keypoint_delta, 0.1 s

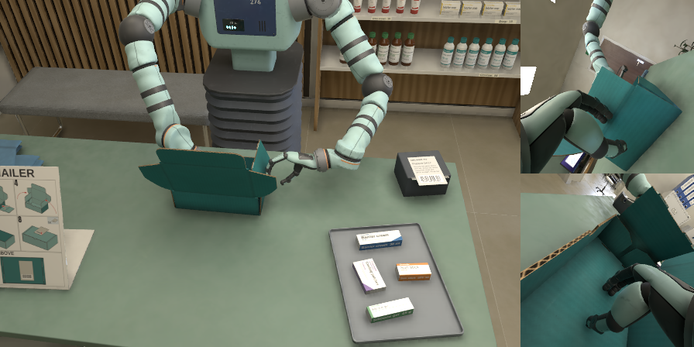R -167 952 1006, 0 100 -4, 97 -1 -25, 45, tips 13 11 105, 17 68 106, 3 68 105. L 10 894 987, -68 71 -18, 73 68 -9, 39, tips 13 -13 104, 17 -64 105, 3 -66 105. Base. Camera 967, -3 67 75, 100 4 0

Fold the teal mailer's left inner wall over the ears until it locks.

R499513501518500495488500503t503508500i500502500m500500500 L479495501500501500495493500t500500500i500498500m500500500 B500500500
